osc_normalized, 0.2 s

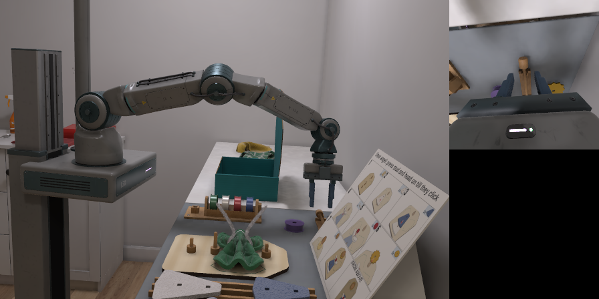R 747 78 53, 3 -17 -99, 99 15 0, 44. Base. Camera 724 -1275 454, -20 96 -18, 98 21 4

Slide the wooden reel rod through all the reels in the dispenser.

[-0.014, 0.081, -0.104, 0.000, 0.000, 0.000, 0.21, 0.000, 0.000, 0.000]
